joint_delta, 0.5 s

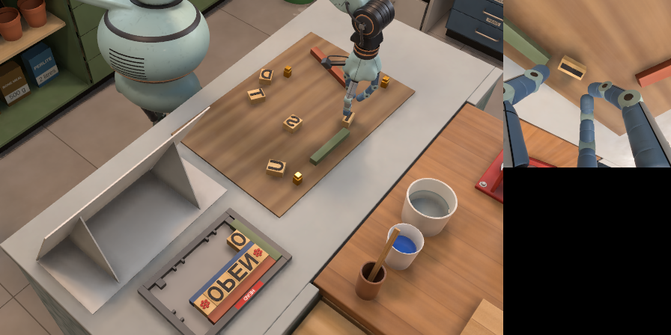R joints 104 62 54 8 66 -101, -185 -654 77, 0 0 -100, 99 -11 0, 36, tips 0 -59 146, 9 5 146, -9 5 146. Torso joints 279. Base. Camera -1259 -796 1116, 57 23 -79, 38 -92 1

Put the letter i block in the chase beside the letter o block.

R495534506499456501501t500500500i499500500m500500500 B500500500
